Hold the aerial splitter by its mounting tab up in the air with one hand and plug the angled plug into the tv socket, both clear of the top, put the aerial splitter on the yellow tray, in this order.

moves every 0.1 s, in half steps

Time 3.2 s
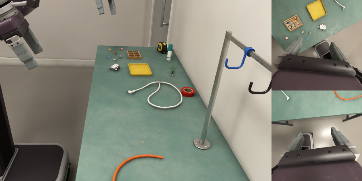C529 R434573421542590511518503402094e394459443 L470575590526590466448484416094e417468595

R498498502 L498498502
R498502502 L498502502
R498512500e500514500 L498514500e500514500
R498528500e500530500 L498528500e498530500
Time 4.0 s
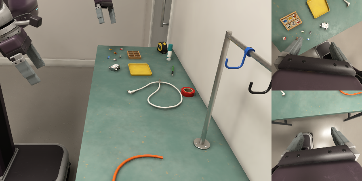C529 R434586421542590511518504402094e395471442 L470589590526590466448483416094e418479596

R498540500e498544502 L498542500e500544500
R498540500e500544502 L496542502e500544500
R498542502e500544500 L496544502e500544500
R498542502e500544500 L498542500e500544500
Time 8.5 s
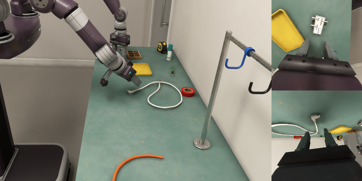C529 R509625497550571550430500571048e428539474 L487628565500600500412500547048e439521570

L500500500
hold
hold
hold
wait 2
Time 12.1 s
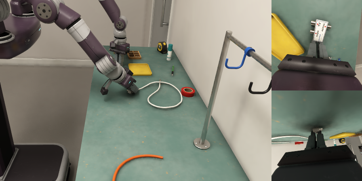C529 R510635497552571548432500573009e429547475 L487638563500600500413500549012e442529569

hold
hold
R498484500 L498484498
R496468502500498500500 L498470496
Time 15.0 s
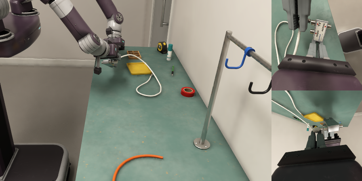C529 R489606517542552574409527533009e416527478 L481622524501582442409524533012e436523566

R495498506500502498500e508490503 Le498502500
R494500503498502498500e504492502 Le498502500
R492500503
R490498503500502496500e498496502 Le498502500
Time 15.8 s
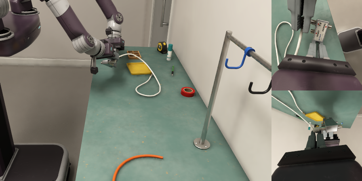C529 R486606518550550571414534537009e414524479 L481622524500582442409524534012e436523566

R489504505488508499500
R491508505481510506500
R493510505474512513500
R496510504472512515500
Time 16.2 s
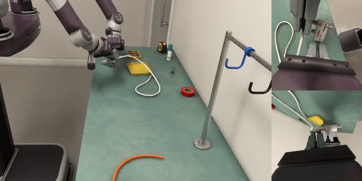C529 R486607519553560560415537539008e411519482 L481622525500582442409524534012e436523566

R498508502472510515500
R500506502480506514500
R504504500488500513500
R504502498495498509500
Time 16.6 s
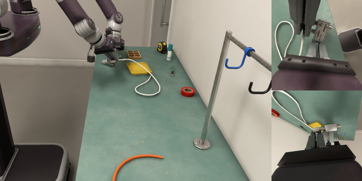C529 R487608519549573548413534537008e414514485 L481622525501582442409525533012e436523566

R502500500499498506500
hold
hold
hold
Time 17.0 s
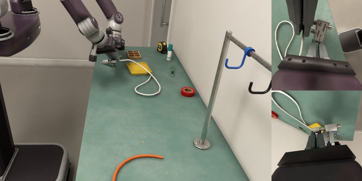C529 R487609519547575548412532536008e416513485 L481622524501582442409524533012e436523566

hold
hold
R498498500500500500513
R498498500
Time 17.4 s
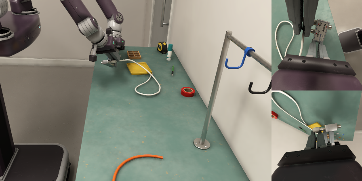C529 R487609519546575548412532536010e416513485 L481622524501582442409524533012e436523566

hold
hold
R495494506504498500500
R493486511510494499500
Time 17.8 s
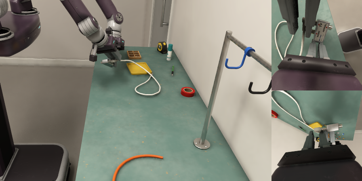C529 R488608519546574549412532536020e416513485 L481622524501581442409525534012e436523566

R493484511512492497540
R493488509508494499540
R496494504502498500540
R498498500500500500539
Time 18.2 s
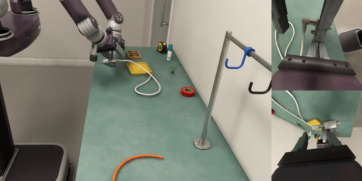C529 R487606520545571554411531534076e415513484 L481622524501582442409524533012e436523566

R498498500
hold
R490500503
R475506509
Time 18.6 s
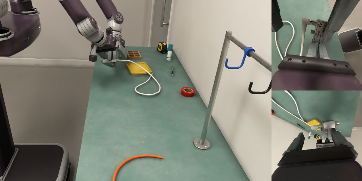C529 R486607521546571554411531534090e415513484 L481622524501581442409524533012e436523566

R468508512
R471510509
R478514497
R486518480
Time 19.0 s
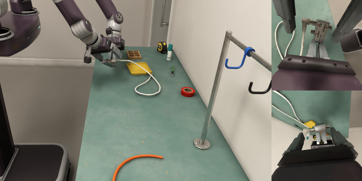C529 R481609521546571554411531534090e411514485 L481622524501581442409524533012e436523566

R491518471500500500497
R493516473
R494510483
R497504494
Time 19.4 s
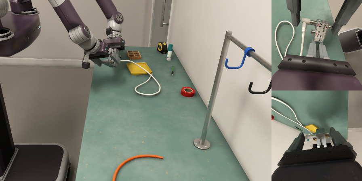C529 R480613516546571554411531534087e412516483 L481622524501582442409524533012e436523566

hold
hold
R498498500500500500490
hold
hold
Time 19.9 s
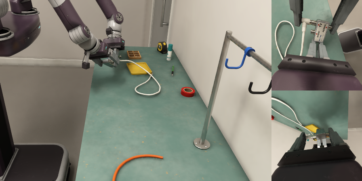C529 R480613516545571554411531534077e412516482 L481622524501581442409524533012e436523566

R496498502
R496498502500500500490
hold
R498500502500500500486
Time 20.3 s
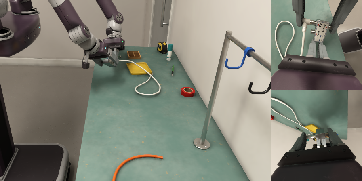C529 R480613516545571554411531534072e412516483 L481622524501582442409524533012e436523566

R496500502
hold
hold
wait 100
R498498502500500500508
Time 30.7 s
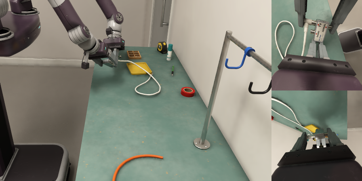C529 R479613516545571554411531534067e412516483 L481622524501582442409524533012e436523566

hold
R498496500500500500514
R494492495
R489484489500500500503
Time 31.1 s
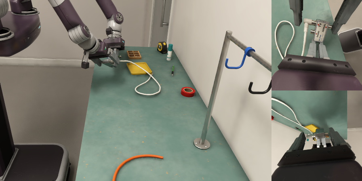C529 R479612516545571554411531534082e411516482 L481622524501581442409524533012e436523566

R480474480498502500500
R475466469494502499500 L498496502500504496500
R471464458488506501500 L500496502503514488500
R468464450482510502500 L502494502506524483500
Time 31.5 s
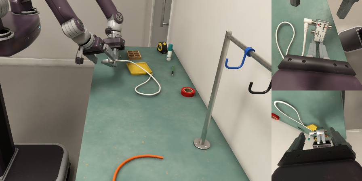C529 R474606509547573549412532535084e405509480 L481621524501582443411527537012e435523566

R468468444477512503500 L502490504509534475500
R470472446475514503500 L505488507509540471500
R475478455477512503500 L507486507512544469500
R482486468482508502500 L509484509512546469500
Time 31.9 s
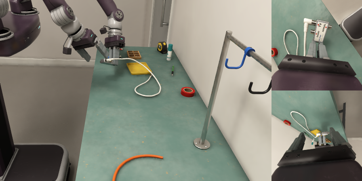C529 R468600498549581532415537538084e399497480 L483619525502586448433540563012e434521564

R490494485 L513482512514548469500
R494498497 L517480512513548471500
L519478512513546473500
L518480514515548474500
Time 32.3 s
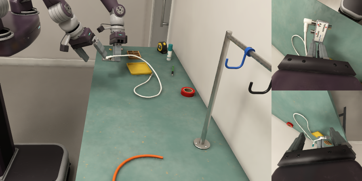C529 R467599496549582528415538537084e399495480 L486616527504589455465544583012e433519564

L522480517517548474500
L526480517517548474500
R498498500 L528484519517548476500
L530488522519550478500
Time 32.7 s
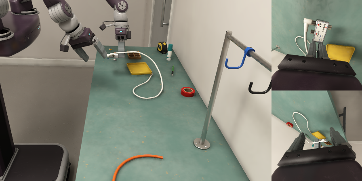C529 R467599496549582528415538537084e399495480 L492612531507593465511534593012e434518563

L532492522519550478500
L534496522519548478500
L537500524519548478500
L541508527520550480500
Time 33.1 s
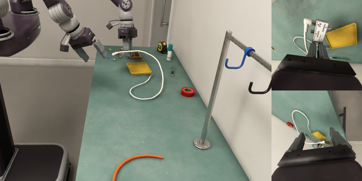C529 R467599496549582528415538537084e399495480 L500611536511596475549517585012e436521563

L545514527522550480500
L545520527522548482500
L547526530522548482500
L549532530524548483500
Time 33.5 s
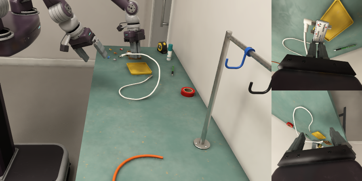C529 R467599496549582528415538537084e399495480 L511616541516598485579496562012e440530562

L549534530524546485500
L543532525519538488500
L532524518513528491500
L519516512509518493500
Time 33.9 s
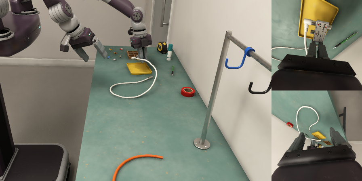C529 R467599496549582528415538537084e399495480 L520623546521598494592482535012e444543562

L507506507
L500500502502502498500
hold
hold
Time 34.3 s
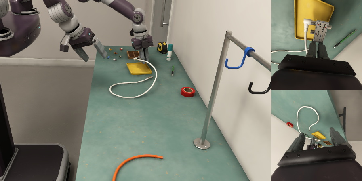C529 R467599496549582528415538537084e399495480 L522624547523597495593480531012e445544562

hold
L498498502
L498502504500498500500
Re500500500 L495512509500490502500e506506501
L494524515502484502500e506516501
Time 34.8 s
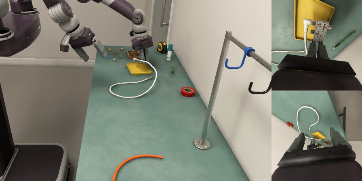C529 R467599496549582528415538537084e398495480 L522625548522597496592480534012e445545562

L494532517502482502500e506530501
L496534516502484502500e506536503
L497530512502488502500
L497526506
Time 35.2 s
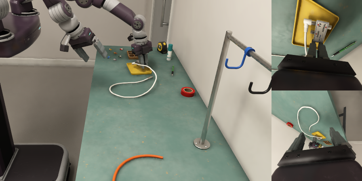C529 R467599496549582528415538537084e398495480 L521632551520598499588482543012e446552563

L498518502
L496510502
L496504502
L498502500
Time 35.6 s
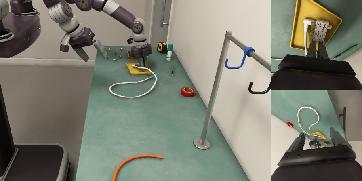C529 R467599496549582528415538537084e398495480 L521636551520598500588482544012e446554563

L498500500
hold
hold
L498498502500498500507
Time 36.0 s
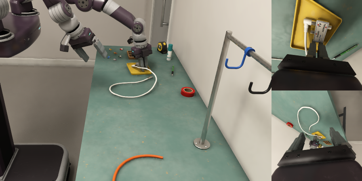C529 R467599496549582528415538537084e398495480 L521636551520598500588482544012e446555562

L498496502500498500510
L498496500500500500507
hold
L498496500
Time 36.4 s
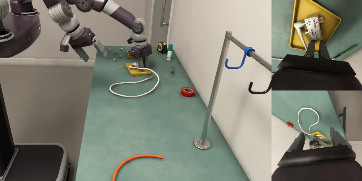C529 R467599496549582528415538537084e398495480 L521636551520598501588482545019e446556562

L498492500
L498486498498500498500
L498478496
L494466495500500496500
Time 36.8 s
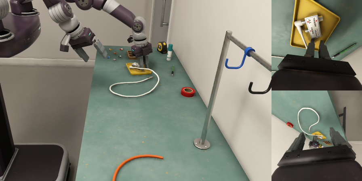C529 R467599496549582528415538537084e398495480 L522633550521598500587482545019e446552562

L493454493499500492509
Re502502500 L483444492498500484500e482396498
L473440493497500475508
L464438494495500469500
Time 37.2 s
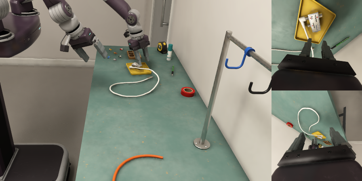C529 R467599496549582528415538537084e398495480 L518623549533595499584472545036e442532562

L464440496495500469504
L468448496497500473500
L476460497498500480500
L488478499497500490500
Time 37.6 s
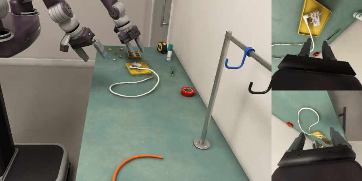C529 R467599496549582528415538537084e398495480 L512612548551586496577456547040e432516562

L496492500
hold
hold
hold
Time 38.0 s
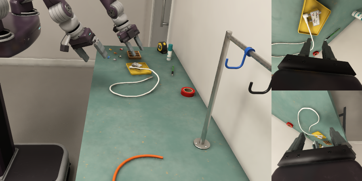C529 R467599496549582528415538537084e398495480 L511611548552585495577456547040e432515562

hold
hold
hold
hold
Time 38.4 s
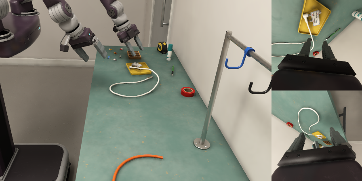C529 R467599496549582528415538537084e398495480 L511611548552585495577456547040e432515562

hold
hold
hold
hold
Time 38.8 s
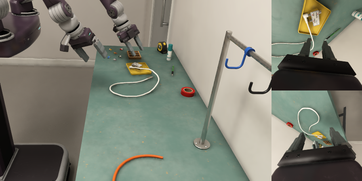C529 R467599496549582528415538537084e398495480 L511611548552585495577456547040e432515562

done
